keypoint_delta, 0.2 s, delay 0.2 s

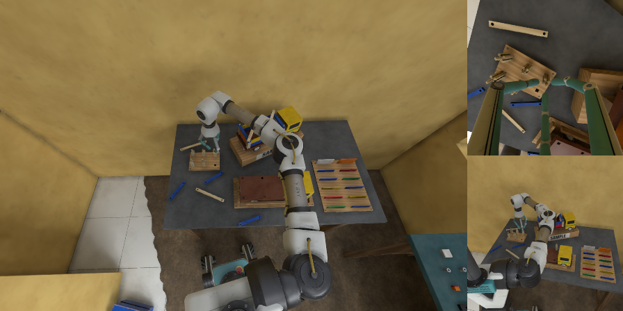R -110 906 563, 0 100 0, 100 0 2, 29, tips 0 -21 199, 18 10 199, -18 11 199. Base. Camera 1810, 0 87 49, 100 0 0

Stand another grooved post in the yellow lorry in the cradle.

R500541501511499499489499499t500508500i493496500m506496500 B500500500
